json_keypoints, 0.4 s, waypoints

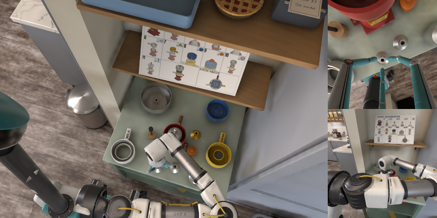R 337 -282 53, -1 0 -100, -87 -50 1, 37, tips 0 -25 200, 22 12 199, -22 13 200. Base. Camera 84 -379 1474, 37 9 -93, 23 -97 0
{"arm": {"points": [338.1, -281.8, 173.0, 362.1, -267.6, 52.9, 312.6, -296.2, 53.2], "thumb": [0.0, -24.8, 199.6], "index": [21.6, 12.5, 199.5], "middle": [-21.6, 12.9, 199.8]}, "base": [0.0, 0.0, 0.000]}

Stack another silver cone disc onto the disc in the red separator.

{"arm": {"points": [334.2, -281.2, 143.6, 359.5, -266.6, 23.7, 310.2, -295.7, 23.4], "thumb": [0.0, -25.0, 199.6], "index": [21.4, 12.4, 199.5], "middle": [-21.7, 12.9, 199.7]}, "base": [0.0, -0.1, 0.000]}
